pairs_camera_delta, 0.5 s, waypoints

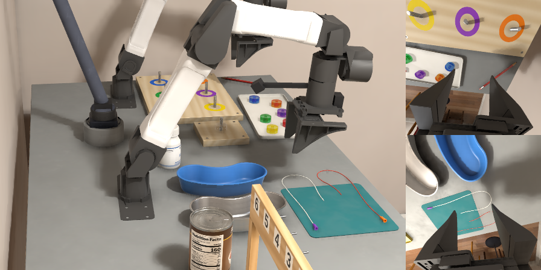R 191 12 1455, -10 91 40, -10 -41 91, 75. L 97 -222 1987, -2 92 38, -14 -38 91, 75. Camera 1514, 3 -91 -41

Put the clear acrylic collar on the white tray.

L: position x=-5 y=+10 z=-23 grip=-3
